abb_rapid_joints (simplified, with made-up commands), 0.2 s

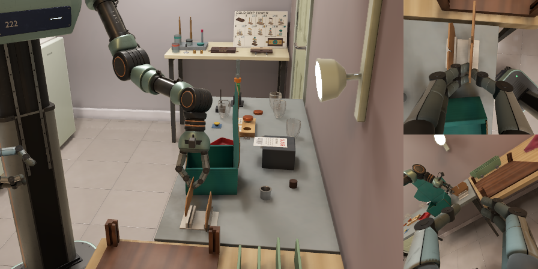R joints -36 23 108 120 -28 9, 394 -204 981, 79 57 -22, 44 -78 -45, 37, tips 0 -28 145, 12 27 146, -12 27 146. L joints 30 0 57 18 -73 37, 627 170 894, 24 -29 -93, -76 -65 1, 0, tips 0 7 145, 12 -7 146, -12 -7 146. Torso joints 870. Base. Camera 1463 -556 1521, -68 62 -40, 68 74 -1
T_ROB_R: MoveAbsJ [-36.1,23.4,107.8,120.0,-28.3,9.2], v10, fine, tool0;
T_ROB_R: g_MoveTo 37.2;
T_ROB_R: Set_thumb [0.0,-27.5,145.2];
T_ROB_R: Set_index [11.5,26.8,146.4];
T_ROB_R: Set_middle [-11.5,26.8,146.4];
T_ROB_L: MoveAbsJ [29.9,0.1,57.2,17.9,-73.4,37.3], v10, fine, tool0;
T_ROB_L: g_MoveTo 0.0;
T_ROB_L: Set_thumb [0.0,6.8,144.6];
T_ROB_L: Set_index [11.5,-7.1,146.3];
T_ROB_L: Set_middle [-11.5,-6.9,146.2];
Set_torso [870.2];
Set_base [0.0,0.0,0.0];

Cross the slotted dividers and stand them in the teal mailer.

T_ROB_R: MoveAbsJ [-29.1,19.9,104.9,111.7,-33.9,24.5], v200, fine, tool0;
T_ROB_R: g_MoveTo 37.6;
T_ROB_R: Set_thumb [0.0,-27.8,145.2];
T_ROB_R: Set_index [11.5,27.1,146.2];
T_ROB_R: Set_middle [-11.5,27.1,146.2];
T_ROB_L: MoveAbsJ [29.9,2.2,61.7,27.8,-79.6,42.6], v200, fine, tool0;
T_ROB_L: Set_thumb [0.0,-15.4,130.8];
T_ROB_L: Set_index [11.5,11.0,137.2];
T_ROB_L: Set_middle [-11.5,11.0,137.2];
